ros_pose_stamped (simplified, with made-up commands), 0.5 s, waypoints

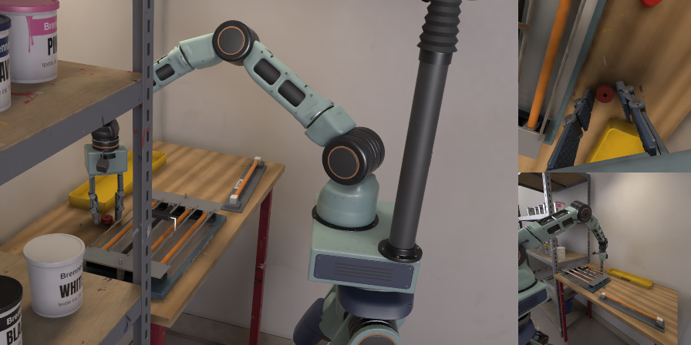R 615 -108 14, 0 0 -100, 88 48 0, 42. Base. Camera 124 1335 795, 7 -92 -39, -99 -11 7
pose: {position: {x: 0.6148, y: -0.1083, z: 0.0141}, orientation: {x: -0.511, y: -0.860, z: -0.001, w: 0.001}}
gripper: {position: 0.0423}
base: {forward: 0.0000, left: 0.0000, turn_left: 0.000}

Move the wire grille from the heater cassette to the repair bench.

pose: {position: {x: 0.6150, y: -0.1077, z: 0.0327}, orientation: {x: -0.514, y: -0.858, z: -0.001, w: 0.002}}
gripper: {position: 0.0496}
